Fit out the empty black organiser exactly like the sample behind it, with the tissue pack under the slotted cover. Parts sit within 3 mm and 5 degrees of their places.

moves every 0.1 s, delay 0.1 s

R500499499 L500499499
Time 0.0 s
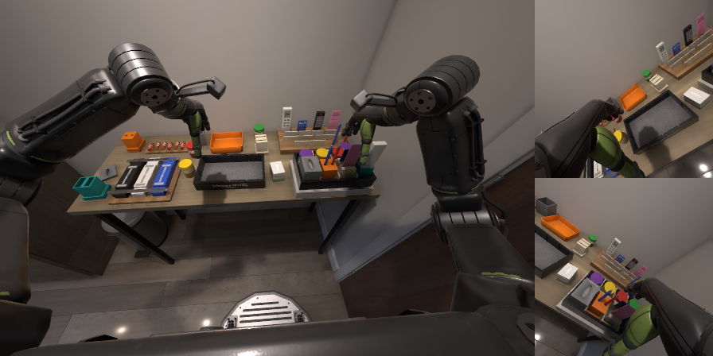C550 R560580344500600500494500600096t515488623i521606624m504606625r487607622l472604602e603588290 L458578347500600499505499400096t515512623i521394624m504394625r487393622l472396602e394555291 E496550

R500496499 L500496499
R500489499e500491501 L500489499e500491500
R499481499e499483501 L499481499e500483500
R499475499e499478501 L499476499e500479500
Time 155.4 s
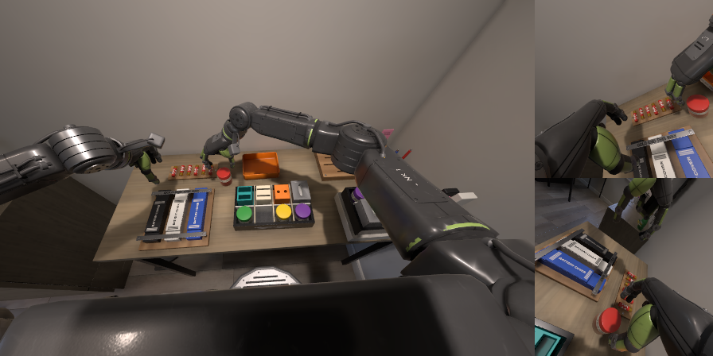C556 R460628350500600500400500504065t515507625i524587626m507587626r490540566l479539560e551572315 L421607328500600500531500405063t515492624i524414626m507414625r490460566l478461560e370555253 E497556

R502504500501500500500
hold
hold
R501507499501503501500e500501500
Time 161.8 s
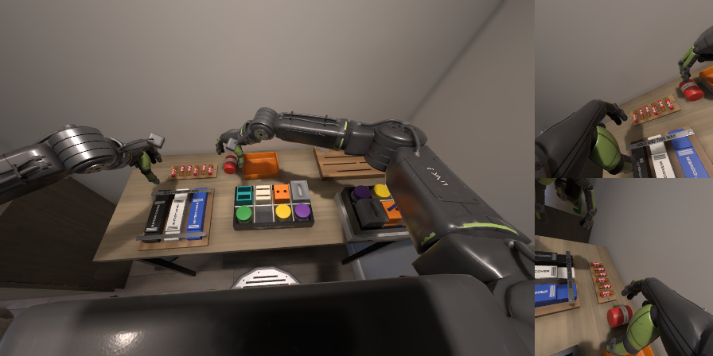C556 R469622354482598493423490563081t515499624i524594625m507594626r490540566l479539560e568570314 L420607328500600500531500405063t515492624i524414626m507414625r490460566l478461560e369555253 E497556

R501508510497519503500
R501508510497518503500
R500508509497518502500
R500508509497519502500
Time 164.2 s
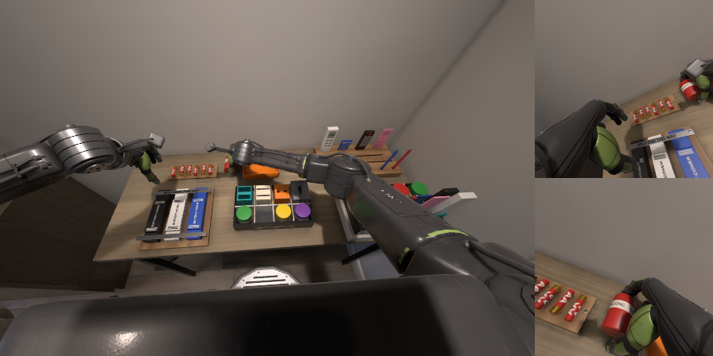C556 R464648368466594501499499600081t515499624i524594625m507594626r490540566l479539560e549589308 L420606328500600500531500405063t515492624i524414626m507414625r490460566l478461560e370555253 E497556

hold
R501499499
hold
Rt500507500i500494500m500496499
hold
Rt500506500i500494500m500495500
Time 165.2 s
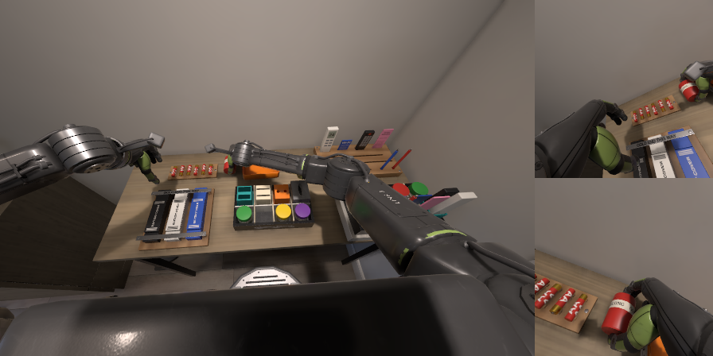C556 R463649367466594501499499600064t515507624i524586625m507587625r490540566l479539560e548589307 L420606328500600500531500405063t515492624i524414626m507414625r490460566l478461560e370554253 E497556

Rt500503500i500498500m500499500
Rt500511500i500495500m500497500r500500498l500500498
Rt501519498i499492499m500495499r500500497l501500497
Rt501520498i499491499m499492499
Ri499490499m499491499r500500497l501501497
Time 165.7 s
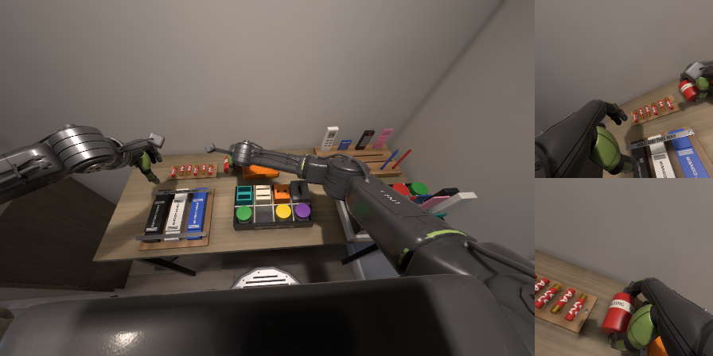C556 R463649368466594501499499600062t515509624i524585625m507586625r490540565l479539558e548589307 L420606328500600500531500405063t515492624i524414626m507414625r490460566l478461560e370554253 E497556

Rr500500497
Rm500491499l500500498
Rr500500497l500500498
hold
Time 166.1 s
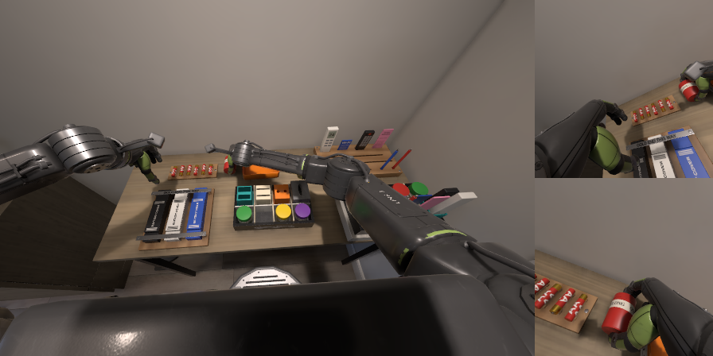C556 R463649368466594501499499600061t515509624i524585625m506585625r490540561l479540555e548589307 L420606328500600500531500405063t515492624i524414626m507414625r490460566l478461560e370554253 E497556

Rr500501497l500501498
R501498499
R501496499r500501498l500501498
R501494499
R501493499
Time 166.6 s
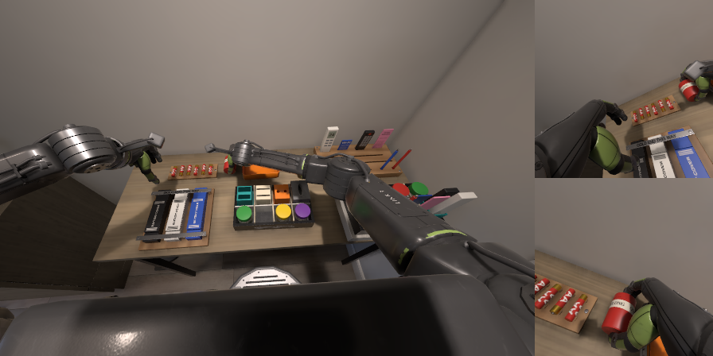C556 R463648367466594501499499600061t515509624i524585625m506585625r490541558l478541552e548589308 L420606328500600500531500405063t515492624i524414626m507414625r490460566l478461560e370554253 E497556

R501491499r500501499l500501499
R501490499
R501488500
R501486499r500501499
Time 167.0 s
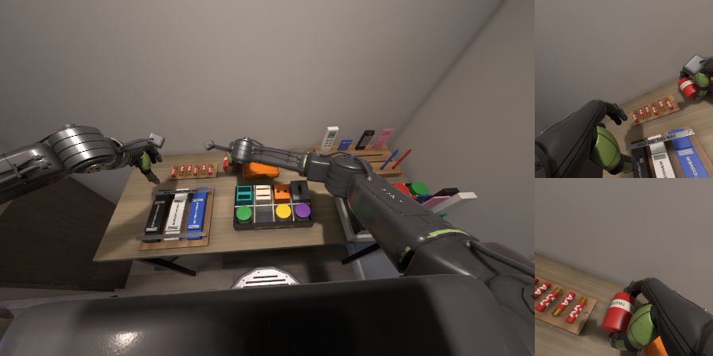C556 R463645367466594501499499600061t515509624i524585625m506585625r490542557l478542551e549588308 L420606328500600500531500405063t515492624i524414626m507414625r490460566l478461560e370554253 E497556

R501483499
R501482499
R501486499
R501493499
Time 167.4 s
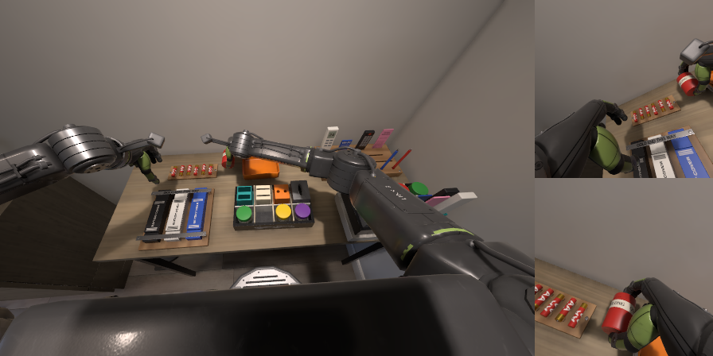C556 R463638368466594501499499600061t515509624i524585625m506585625r490543556l478542551e550586310 L420606328500600500531500405063t515492624i524414626m507414625r490460566l478461560e370554253 E497556

R501497499
hold
hold
R503495495503499499500
R505490490507499497500e507496502
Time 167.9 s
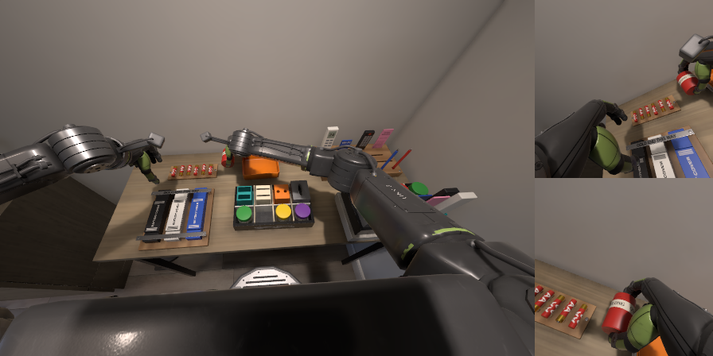C556 R463638367466594501499499600061t515509624i524585625m506585625r490543556l478542551e551585310 L420606328500600500531500405063t515492624i524414626m507414625r490460566l478461560e370554253 E497556

R508485485511499495500
R509481480513499494500
R511479477515499493500
R511478476517499492500
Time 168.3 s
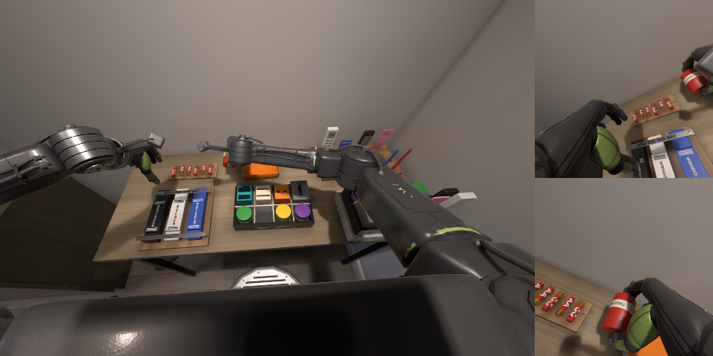C556 R466633363472595512497487599061t515509624i524585625m506585625r490543556l478542551e556584310 L421607328500600500531500405063t515492624i524414626m507414625r490460566l478461560e370555253 E497556

R511478476517498492500e505495502
R511477476517498492500e503492503
R512477476517499492500e501493503
R511479475517499492500e499494503
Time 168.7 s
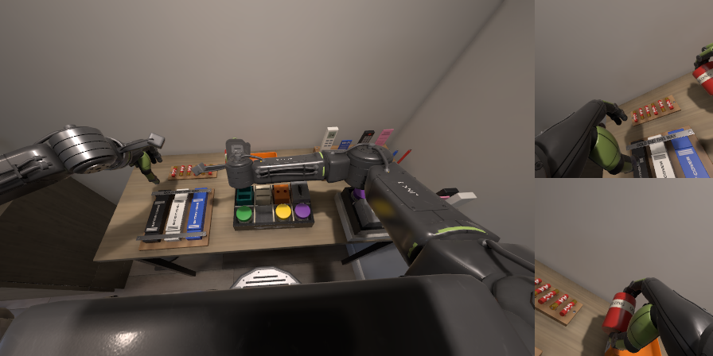C556 R471623353483591538491460591061t515509624i524585625m506585625r490543556l478542551e559582311 L420607328500600500531500405063t515492624i524414626m507414625r490460566l478461560e370555253 E497556

R511479475517498492500
R511479475517498491500
R512479476517499491500
R512479477517499492500e494497501
